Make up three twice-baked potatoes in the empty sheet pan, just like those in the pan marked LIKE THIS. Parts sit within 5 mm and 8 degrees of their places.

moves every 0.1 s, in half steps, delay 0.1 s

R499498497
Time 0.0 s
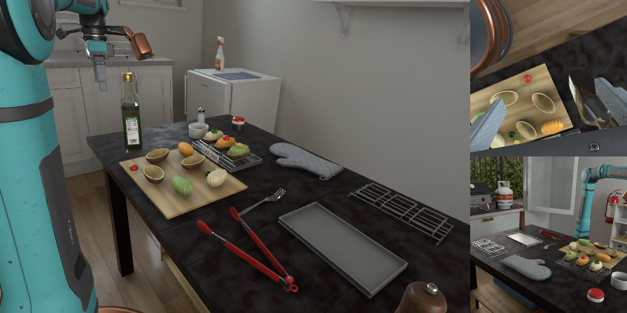C526 R401554461500600500451500587110

E505510
E518535
E537569
E555603
E566624
E569629
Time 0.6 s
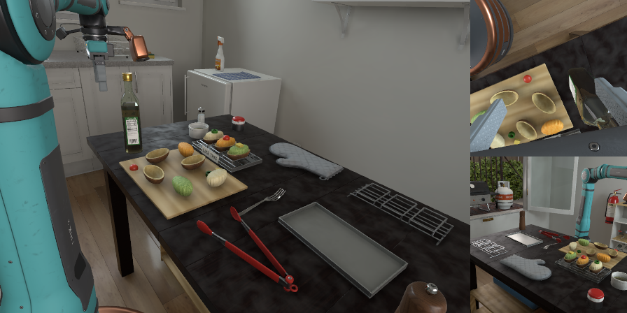C526 R401554461500600500451500587110

E561614
E544583
hold
hold
hold
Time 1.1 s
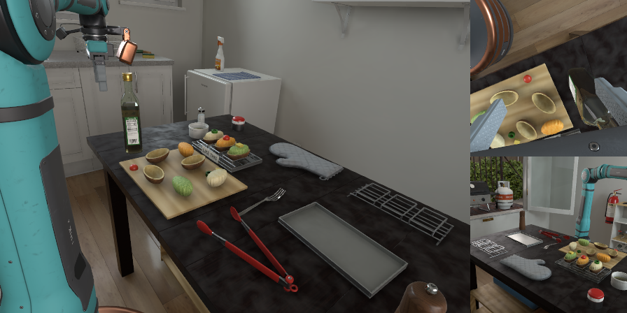C526 R401554461500600500451500587110

hold
hold
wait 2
R510498494500500500461
R526500492
R556504486
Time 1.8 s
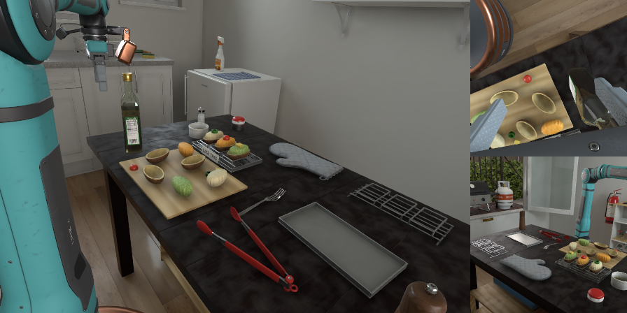C526 R402554461500600500451500587090

R582506482500498500500
R609510479
R625512475501496498500
R636514472
R639514472
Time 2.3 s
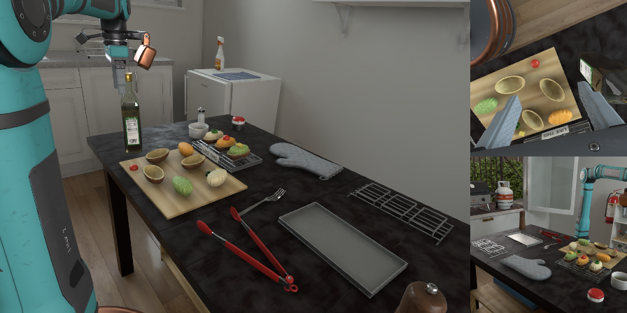C526 R422556458499600500449500586071

R640514471501498498500
R640516472
R638516471501496498500
R639516471
R639516472501496498500
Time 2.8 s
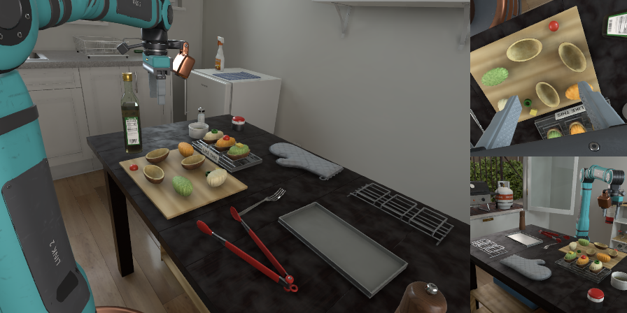C526 R451560452499600500448500585071

R639516473
R639516473
R640518472499498497500
R640518473499496497500
R640520473
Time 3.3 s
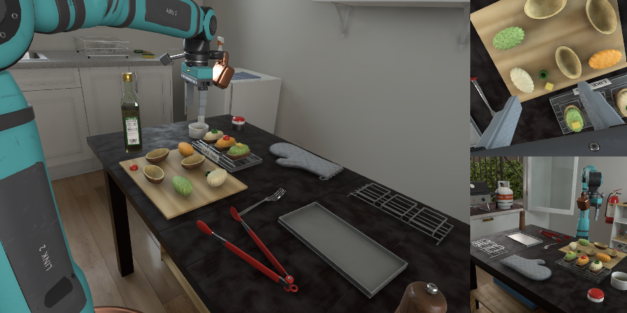C526 R481564447499600500446499584071

R639520473
R640520472500498500500
R638520471500496500500
R640522472
R640522473499496497500
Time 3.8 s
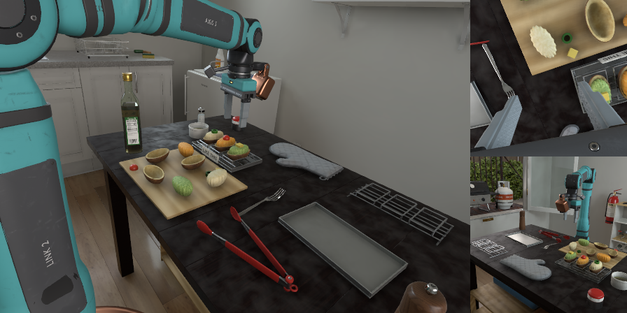C526 R511569441499600500444499583071

R639522473
R639524474
R639524474499498497500
R639526474499496497500
R639526475
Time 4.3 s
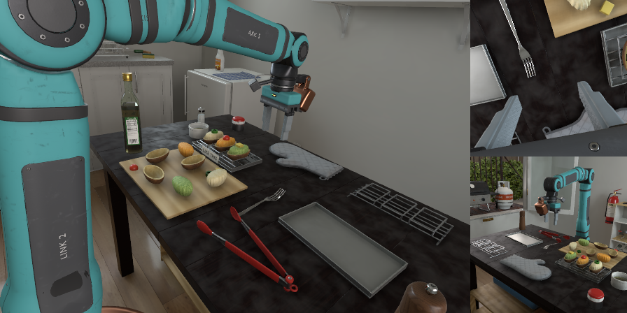C526 R540575436499600500443500582071

R639528473
R637528473501498498500
R637532473
R636532475501496498500
R635534474
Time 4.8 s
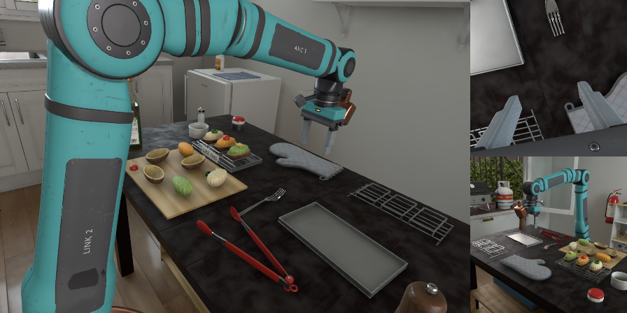C526 R570581430500600501441499581071

R635536475498496499500
R633538474
R634542475498496499500
R632544474
R631548474
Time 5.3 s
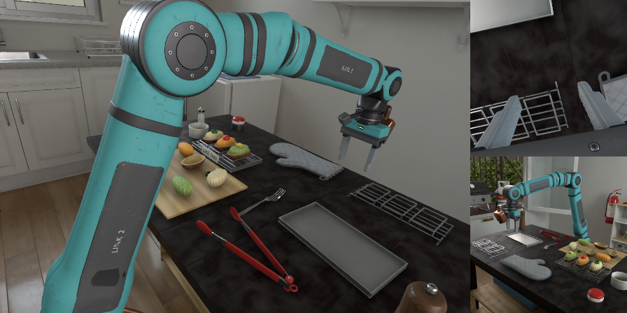C526 R599590425499600500439500579071

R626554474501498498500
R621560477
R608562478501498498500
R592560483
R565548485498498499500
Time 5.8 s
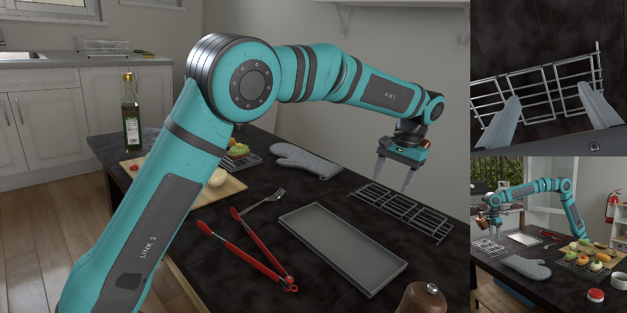C526 R625602420500600501438499579071

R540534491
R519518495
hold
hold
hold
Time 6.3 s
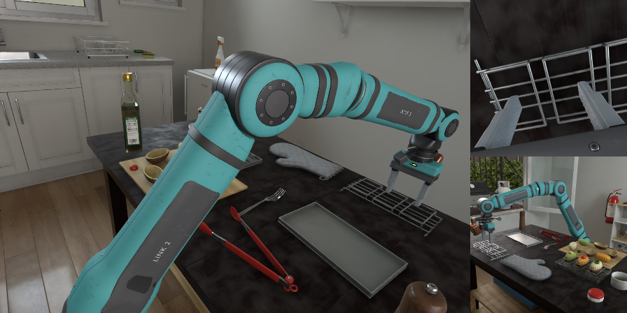C526 R632609419500600500438500578071

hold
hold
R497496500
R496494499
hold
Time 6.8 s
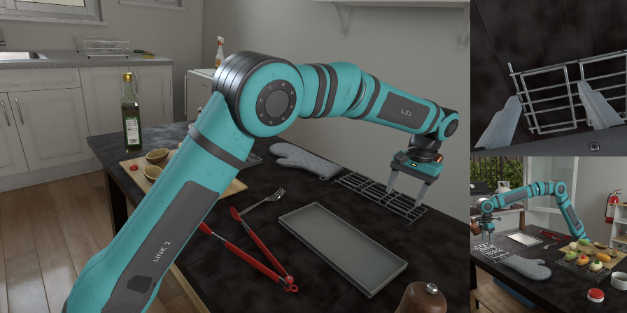C526 R632608419500600500438500578071

hold
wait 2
R495496509
R491496521
R484496546
R478498567
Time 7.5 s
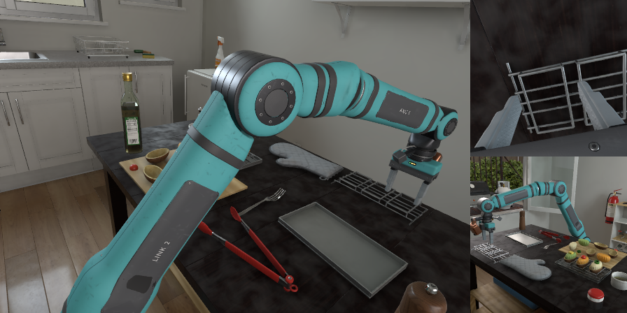C526 R631608421500600500438500578071

R472498580501502498500
R471498582
R476496565
R484496546
R491498524
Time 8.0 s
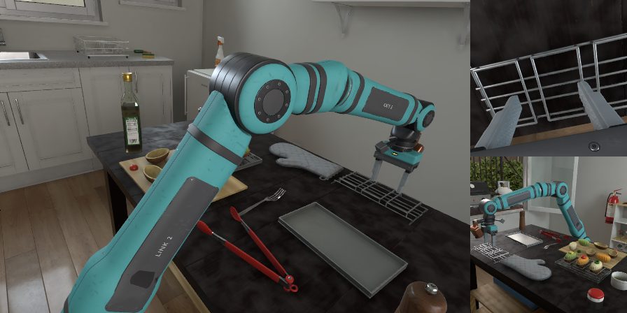C526 R626608436501600500438500579071

R495498509502500501500
hold
R498496499
hold
R498498499
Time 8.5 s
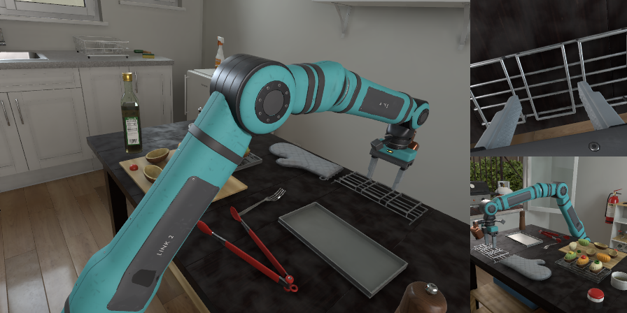C526 R626608438500600501438500579071

R498508499
R498522499
R498532499
R500536500500502500500
R498530499
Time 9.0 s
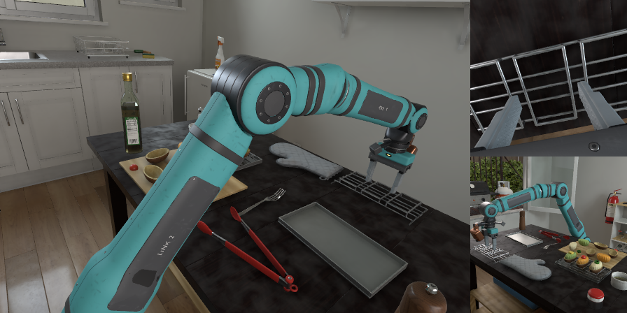C526 R626613438500600501438500579071

R498522499
R498512499
hold
hold
R498498499500500500460
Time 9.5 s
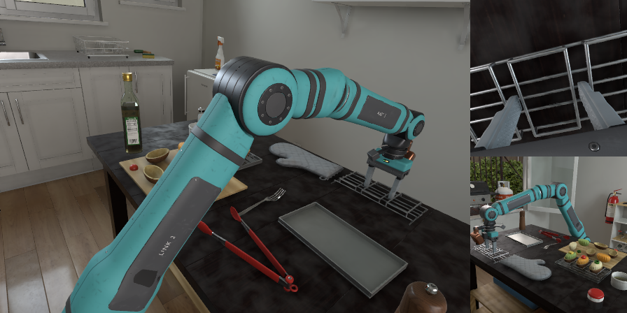C526 R626616438500600501439500579071

R498498499500500500460
R498498499500500500460
R498498499500500500490
R498496499500500500490
R498486499500500500490
R498470499
R496440495
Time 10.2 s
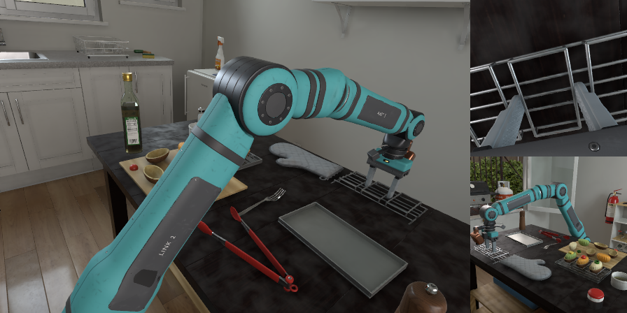C526 R626615438500600500439500579063

R489414489
R467404464
R444412439
R422436412500502500500
R410460400
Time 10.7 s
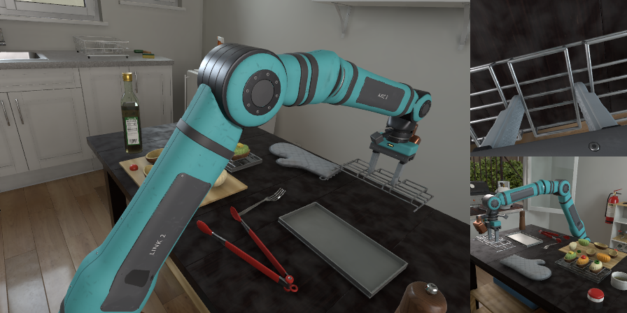C526 R618599430500600501439500579063

R405482394
R404492395500502500500
R403496393500504500500
R402496394
R403496393
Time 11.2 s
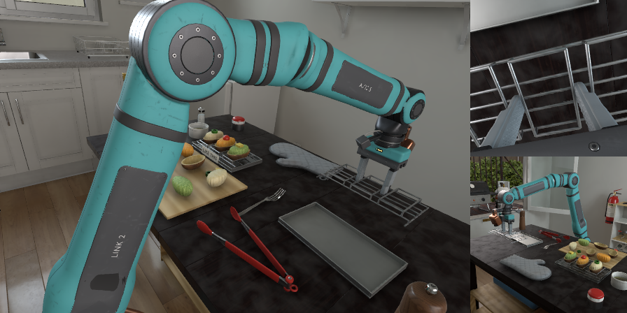C526 R598597408500600501441499581063

R404498395497502500500
R404506395
R407518397499504502500
R420536413
R438552431
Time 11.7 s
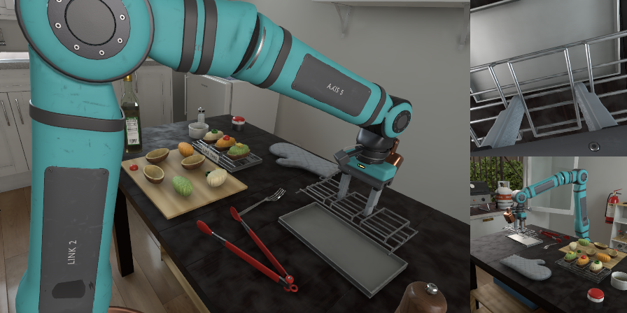C526 R578600386500600501442499582063

R463554459
R481544479
R493524493498500499500
R497508498
hold
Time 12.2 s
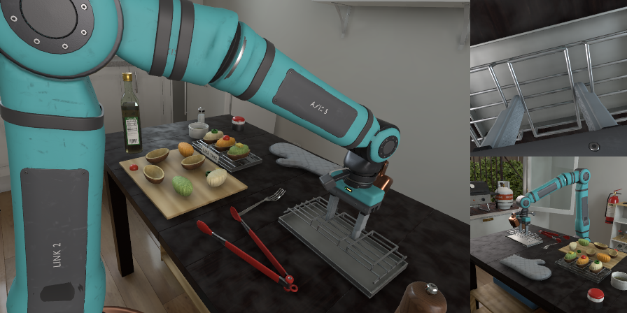C526 R573609380500600500443500582063

hold
hold
R498500499
R498506499
R498514499
R498518499
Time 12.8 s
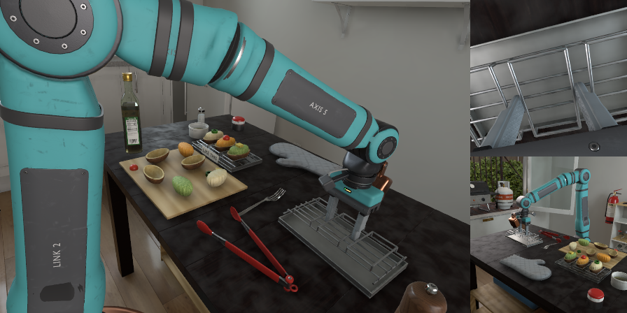C526 R573610380500600500443500582063

R497518500
R497516500
R497514500
R498510499
R498506499
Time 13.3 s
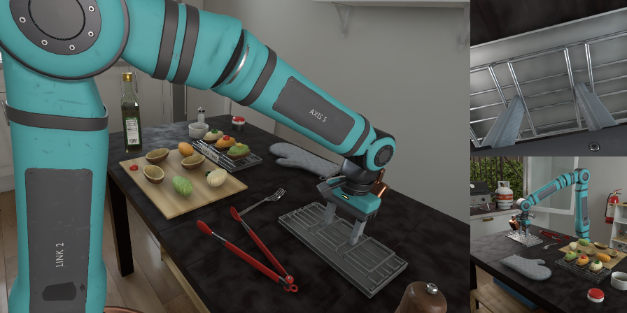C526 R573614380500600500443500582063

R498504499500500500510
R498500499500500500507
hold
hold
hold
R497488500
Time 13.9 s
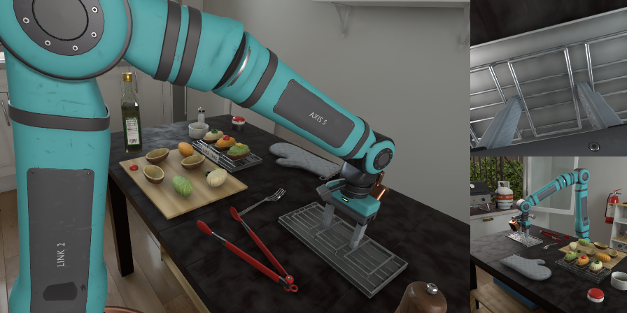C526 R573615380500600500443500582070

R496474502
R490448508
R476430517500498500500
R450428540500496500500
R423442561500494500500
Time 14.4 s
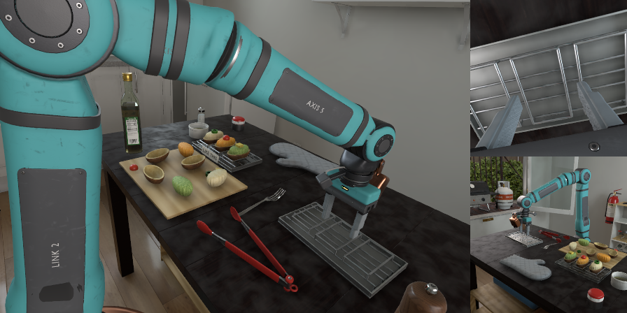C526 R570605383500600500442500581070

R403464578500492500500
R395482582500492500506
R394492585502490501500
R394496585502490501500
R392498585502490501500
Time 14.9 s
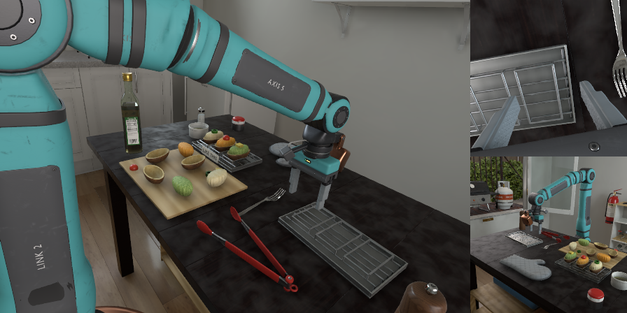C526 R549601400500600500437501577076

R392498585502492501500
R391498586502492501500
R391498586502492501500
R392500586502490501500
R392500586501490501500
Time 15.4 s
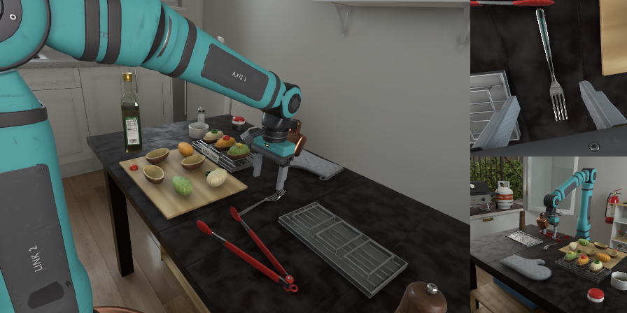C526 R526601418500600500432501573076

R393500586501492501500
R393498586501492501500
R392498584501492501500
R392498585501490501500
R393500585501490501500
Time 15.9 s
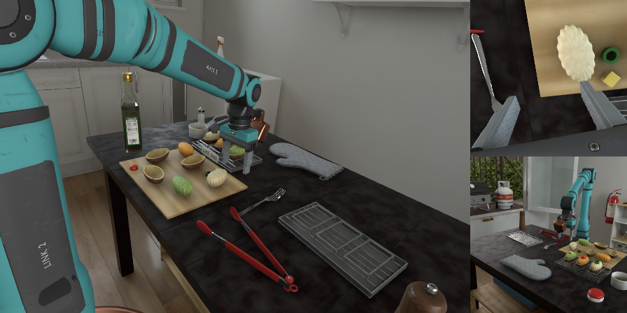C526 R503601437501600500427501569076

R394500586501490501500
R393500584501492501500
R393502584501492501500
R401506578501492502500
R413510568501492502500
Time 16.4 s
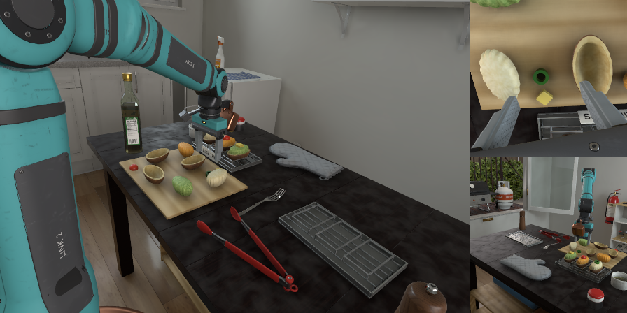C526 R481601455501600500423500564076

R437514549
R461514531
R481512515
hold
R497500500
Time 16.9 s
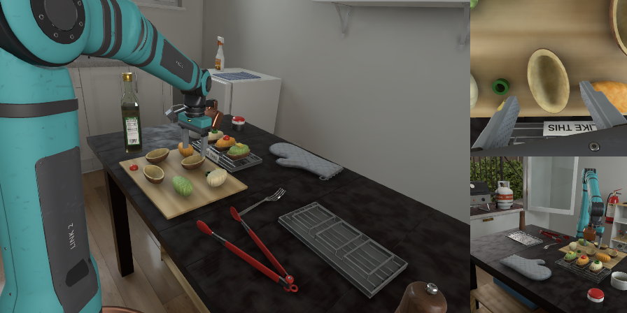C526 R473604462500600500421500562076

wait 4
R500498497
R502498496
hold
hold
hold
R499510498
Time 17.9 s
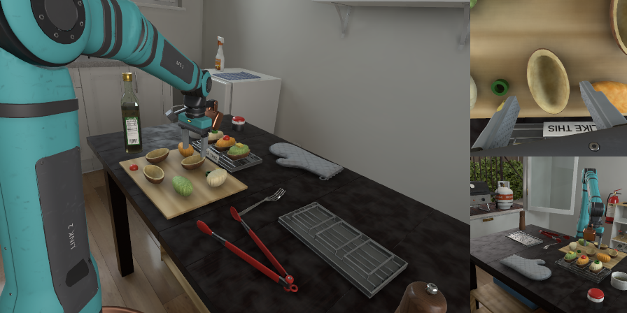C526 R473604462500600500421500562076

R499524498500498500497
R499538498
R499542498500498500497
R498536497500500500500
R499526496500500500497
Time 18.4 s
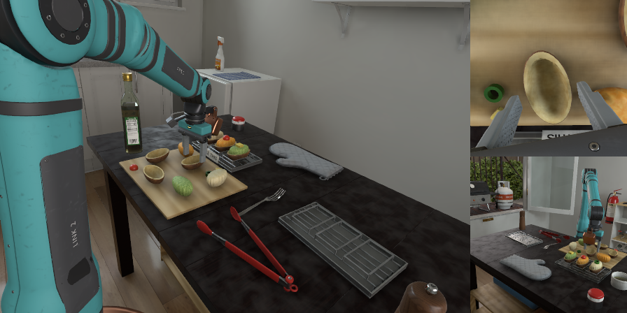C526 R473612462500600500421500561069

R500514497
R500506497500500500497
hold
hold
R499498498500500500497
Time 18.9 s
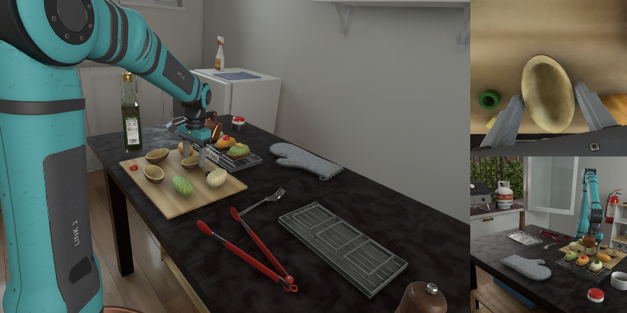C526 R473614462500600500421500561063

hold
R499498498500500500497
hold
R500496497502500499497
hold
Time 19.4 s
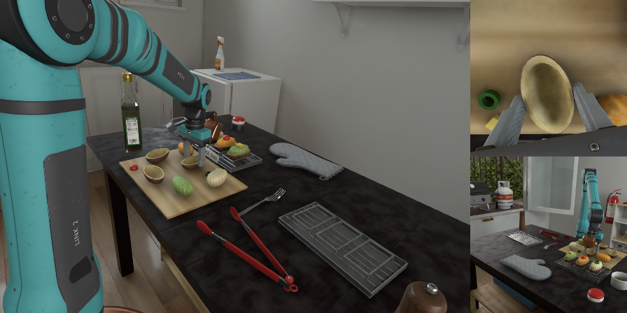C526 R473614462500600500421500561058

R500490497
R499480498
R502460496
R507434489
R526418475500502500500
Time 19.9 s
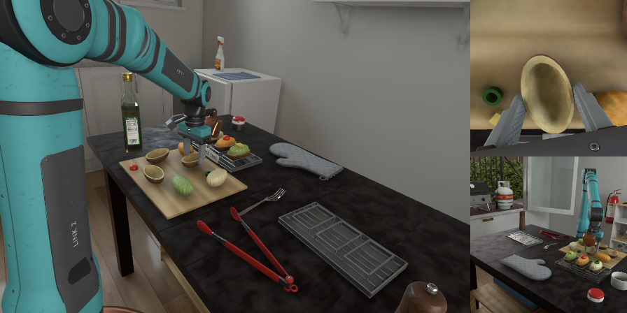C526 R473609461500600500421500561057

R552420452500504500500
R576438431500506500500
R592460417500508500500
R598478411500508500500
R601490409499508498500
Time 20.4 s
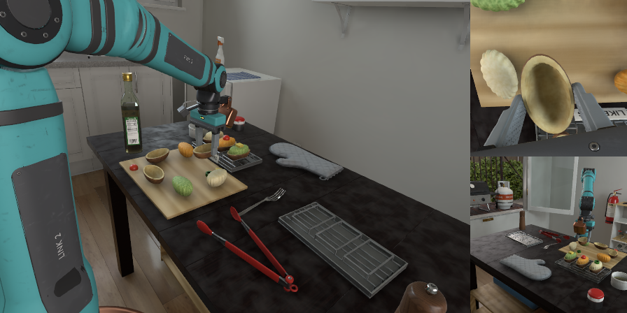C526 R488597448500600501424499565057

R603496408499508498500
R602498407499508498500
R602500407499508499500
R602500407499508499500
R602500407499508499500
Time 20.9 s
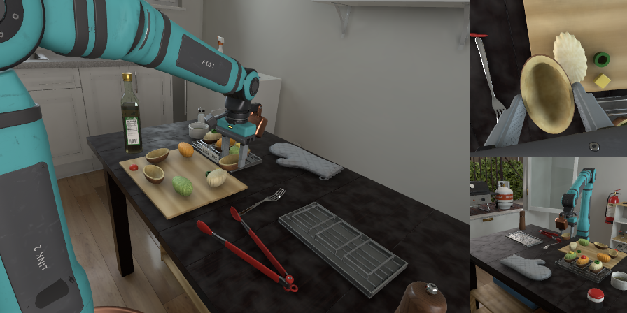C526 R510597429500600500428500569057

R603498408499508499500
R603498408499508499500
R603498408499506499500
R603500408499506499500
R603500410499508499500
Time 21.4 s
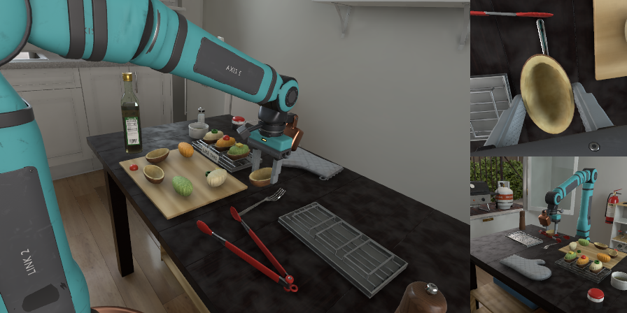C526 R532596410500600500431500573057

R602500409499508499500
R602500409499508499500
R602498409499508499500
R604498408498508499500
R602500408498508499500
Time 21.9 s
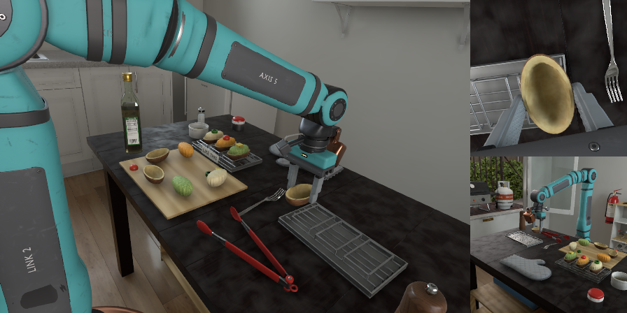C526 R554596391500600500436500577057

R602500408498508499500
R603502408498508499500
R603504408498508499500
R597512413
R588522423498506499500
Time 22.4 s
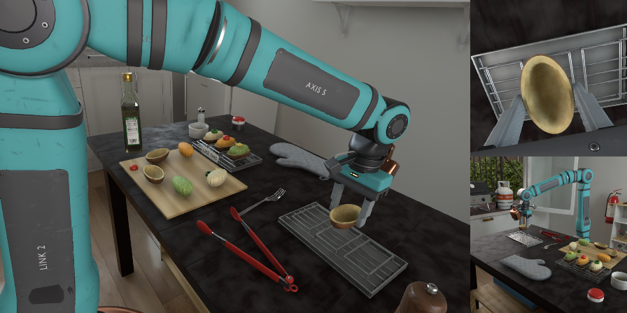C526 R575597372500600500441500580057

R566530441
R541532463
R520524482501502498500
R506512495
hold
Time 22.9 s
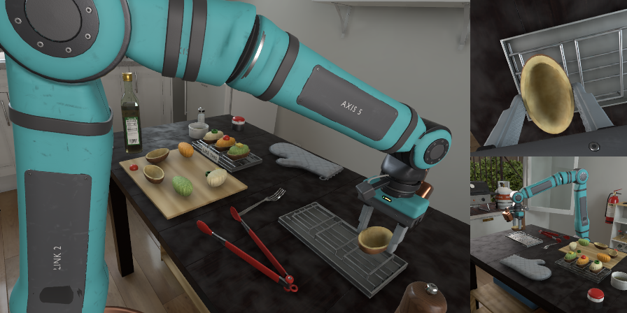C526 R585603364500600500443500582057

R497500500498500499500
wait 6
R497498500
hold
hold
R499510502
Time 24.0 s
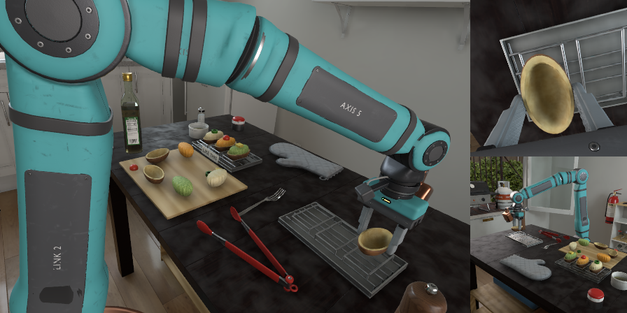C526 R585603364500600500443500582057

R499522502
R499536502
R499538502
R499534502
R499524502
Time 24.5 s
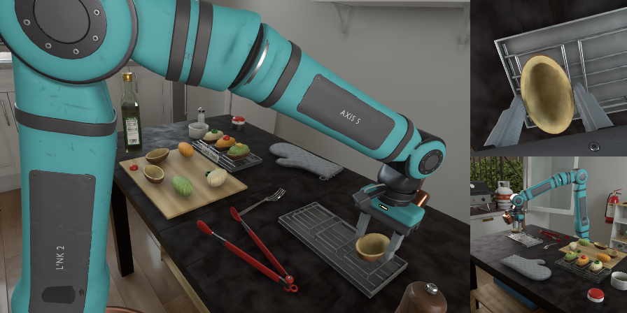C526 R585609364500600500443500582057

R497514500
R497506500500500500510
hold
hold
hold
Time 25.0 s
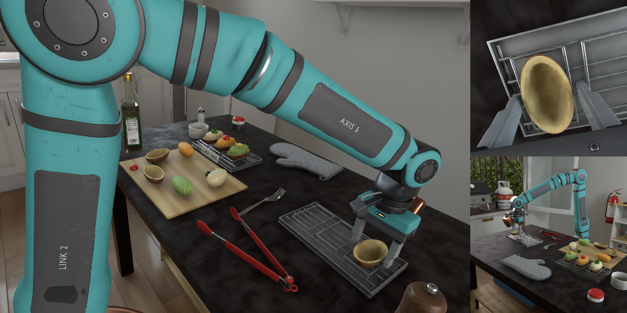C526 R585612364500600500443500582067

R498496499
R498486499
R494472501
R481452509500504500500
R462440520500512500500
R432444535500522500500
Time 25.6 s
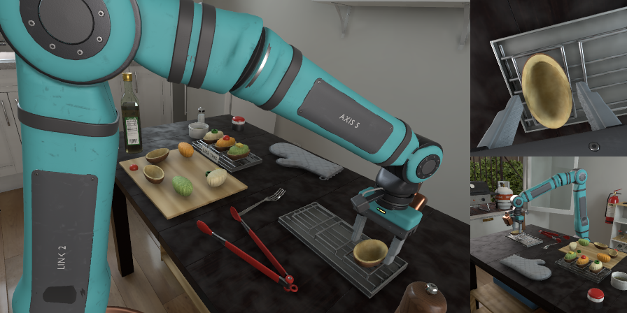C526 R584608365500600500443500582067

R402458550500530500500
R383476559500536500500
R375488563500538500508
R375496564502540501500
R374498562502540501500
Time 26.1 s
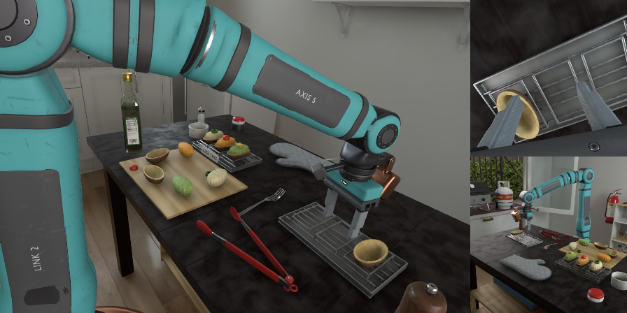C526 R562601376500600499464501593075

R374498562502540501500
R374498562500540500500
R376498563500540500500
R377498563502538502500
R375498564502538502500
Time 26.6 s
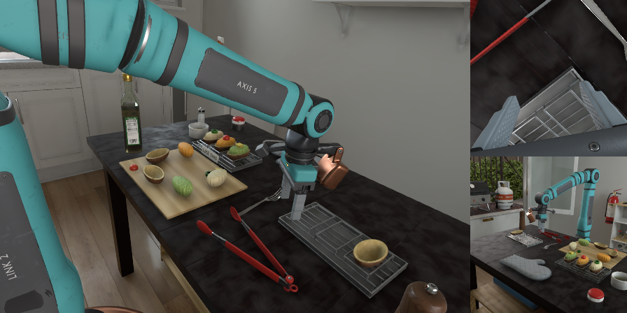C526 R536601389501600499493501600075

R375498563502538502500
R375498564500540500500
R374498563502540500500
R375498563502540502500
R376498563502540502500
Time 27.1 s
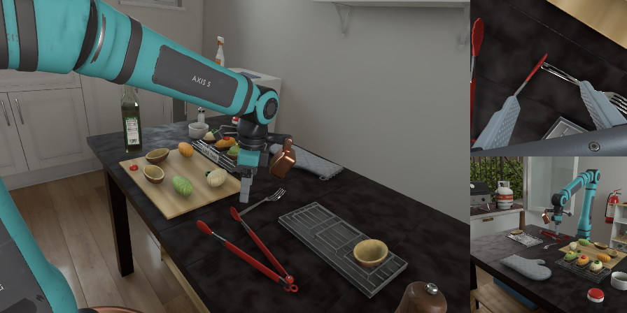C526 R510601403501600499522500598075

R376500563500540502500
R376498565501538502500
R375498564501538502500
R375498564501538502500
R375498563501540502500
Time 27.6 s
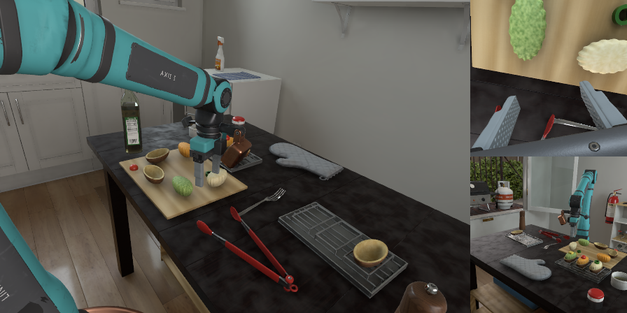C526 R484601416501600499549500587075

R376498565501540502500
R376498566501540502500
R377502563501538502500
R386506558501536502500
R399510552501532501500
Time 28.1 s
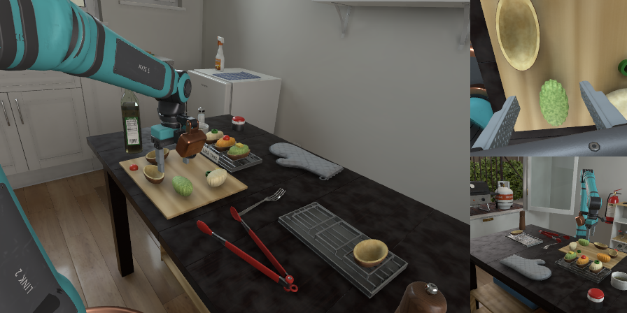C526 R458601430501600499572500569075

R425514538501522501500
R451514525502514501500
R477510510
R492504504
hold
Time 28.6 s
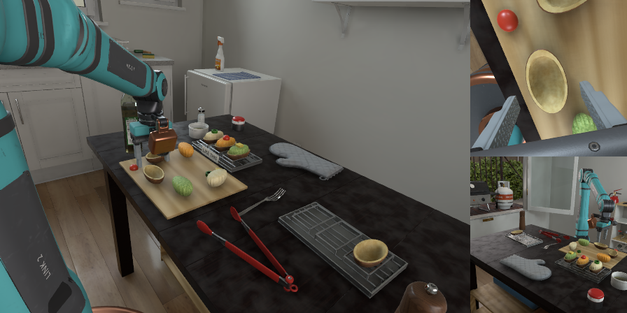C526 R445604436501600500581500559075

R500498500
hold
R498500499
R500512497
R500524497502500501497
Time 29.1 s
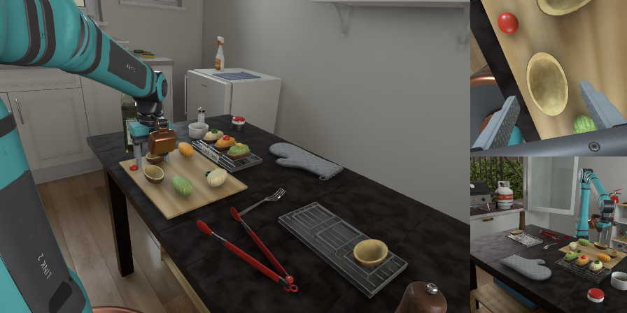C526 R445605436500600500581500559075

R500536497
R500542497
R500538497500500500497
R500528497
R500516497500500500497
